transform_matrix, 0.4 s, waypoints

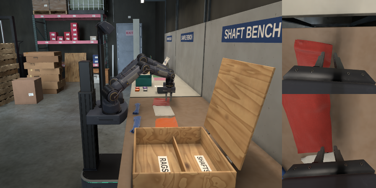R 551 103 851, -4 1 -100, 99 -10 -4, 30. L 575 300 853, -4 0 -100, 99 -9 -4, 29. Base. Camera 296 -1852 1374, 0 97 -23, 100 0 -1
right matrix: 0.100 0.994 -0.042 0.551 0.995 -0.100 0.009 0.103 0.005 -0.042 -0.999 0.851; gripper: 0.030
left matrix: 0.094 0.995 -0.036 0.575 0.996 -0.094 0.005 0.300 0.001 -0.037 -0.999 0.853; gripper: 0.029
base: 0.000 0.000 0.000

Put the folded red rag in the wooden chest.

right matrix: 0.100 0.994 -0.041 0.551 0.995 -0.100 0.010 0.103 0.005 -0.042 -0.999 0.814
left matrix: 0.094 0.995 -0.035 0.574 0.996 -0.094 0.005 0.300 0.002 -0.036 -0.999 0.815
